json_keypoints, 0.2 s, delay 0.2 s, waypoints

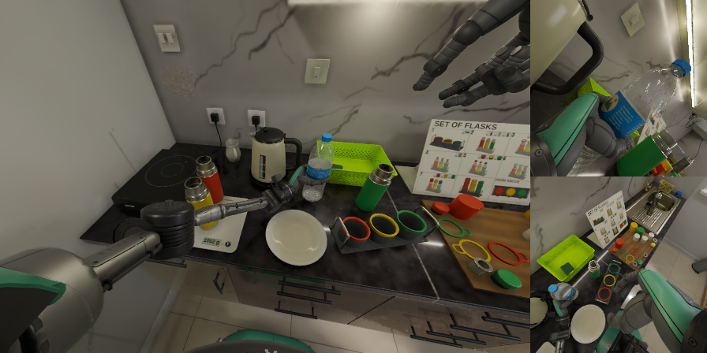R 395 -177 480, 23 39 -89, 22 -91 -34, 38, tips 15 20 124, 24 73 125, 6 73 125, -10 40 66, -21 39 59. L 610 -115 126, 9 -99 7, -98 -10 -14, 39, tips 20 -21 123, 20 -79 125, 4 -70 128, -13 -72 121, -28 -77 109. Base. Head 10 40. Camera 99 14 553, 73 13 -67, 17 -99 -1
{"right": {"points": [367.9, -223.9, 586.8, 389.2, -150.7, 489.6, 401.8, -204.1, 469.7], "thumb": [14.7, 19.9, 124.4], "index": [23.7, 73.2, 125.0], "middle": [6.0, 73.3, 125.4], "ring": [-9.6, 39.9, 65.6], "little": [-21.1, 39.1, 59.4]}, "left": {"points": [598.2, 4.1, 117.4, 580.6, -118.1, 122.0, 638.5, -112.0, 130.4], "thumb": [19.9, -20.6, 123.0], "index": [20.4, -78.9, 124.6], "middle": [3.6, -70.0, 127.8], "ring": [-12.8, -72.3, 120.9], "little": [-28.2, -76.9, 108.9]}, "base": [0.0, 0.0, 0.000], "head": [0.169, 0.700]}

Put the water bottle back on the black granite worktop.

{"right": {"points": [367.9, -223.1, 586.8, 389.2, -149.9, 489.5, 402.3, -203.7, 469.7], "thumb": [14.8, 19.9, 124.5], "index": [24.0, 72.9, 124.9], "middle": [7.0, 73.7, 125.5], "ring": [-9.7, 40.1, 64.8], "little": [-20.9, 39.0, 59.4]}, "left": {"points": [597.7, 3.4, 117.4, 577.2, -119.1, 122.0, 640.3, -112.5, 131.1], "thumb": [19.1, -17.5, 123.3], "index": [20.4, -82.5, 125.0], "middle": [3.4, -73.8, 127.6], "ring": [-12.7, -75.9, 121.0], "little": [-28.0, -80.7, 108.9]}, "base": [0.0, -0.4, 0.000]}
